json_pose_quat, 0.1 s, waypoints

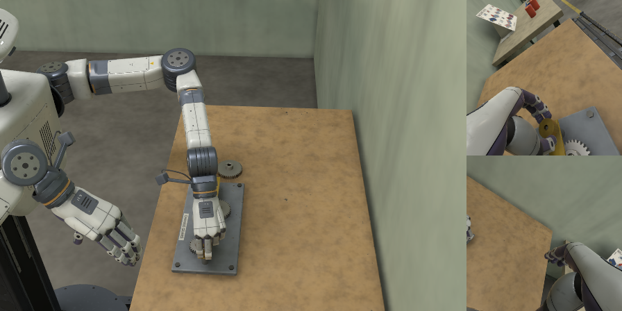R 455 -298 358, 0 0 -100, 100 0 0, 96, tips 15 -12 123, 21 106 124, 4 106 125, -13 107 122, -28 104 102. L 552 -36 73, 0 1 -100, -35 94 1, 25, tips 15 -27 124, 24 -67 125, 6 -67 125, -10 -43 56, -22 -42 50. Camera 840 -865 1105, -19 74 -64, 97 23 -1
{"right": {"position": [0.455, -0.298, 0.358], "rotation": [0.000, 0.707, 0.707, 0.000], "gripper": 0.096, "thumb": [0.015, -0.012, 0.123], "index": [0.021, 0.106, 0.124], "middle": [0.004, 0.106, 0.125], "ring": [-0.013, 0.107, 0.122], "little": [-0.028, 0.104, 0.102]}, "left": {"position": [0.552, -0.036, 0.073], "rotation": [0.000, 0.180, -0.984, -0.003], "gripper": 0.025, "thumb": [0.015, -0.027, 0.124], "index": [0.024, -0.067, 0.125], "middle": [0.006, -0.067, 0.125], "ring": [-0.010, -0.043, 0.056], "little": [-0.022, -0.042, 0.050]}}

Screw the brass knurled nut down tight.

{"right": {"position": [0.456, -0.298, 0.357], "rotation": [0.000, 0.707, 0.708, 0.000]}, "left": {"position": [0.552, -0.037, 0.073], "rotation": [-0.001, -0.160, -0.987, -0.003], "gripper": 0.010, "thumb": [0.015, -0.040, 0.120], "index": [0.023, -0.062, 0.124], "middle": [0.006, -0.061, 0.123], "ring": [-0.010, -0.042, 0.056], "little": [-0.021, -0.041, 0.051]}}
